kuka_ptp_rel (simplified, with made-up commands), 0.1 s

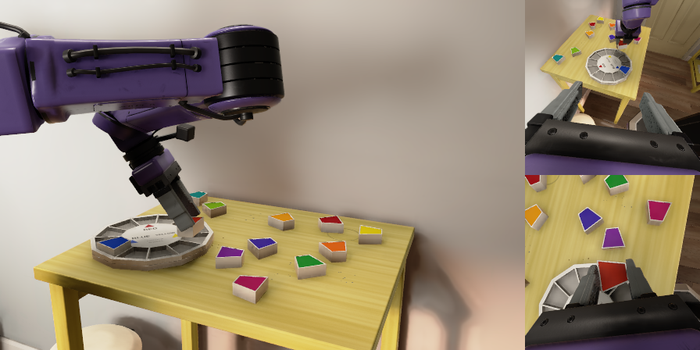R joints 99 66 66 124 22 123 97, 423 -348 86, 8 -51 -86, -99 -16 1, 44. L joints 111 58 71 119 127 45 -68, 448 36 250, 5 -83 -56, -100 1 -10, 94. Torso joints 707. Camera -326 -632 382, 95 19 -27, 20 -98 0

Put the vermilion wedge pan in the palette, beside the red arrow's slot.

R: PTP_REL {A1 -0.83, A2 -4.88, A3 1.12, A4 -5.33, A5 1.59, A6 -0.02, A7 0.32}
R: GRIP(39.3)
L: PTP_REL {A1 0.02, A2 0.05, A3 0.00, A4 0.05, A5 -0.01, A6 0.00, A7 0.01}
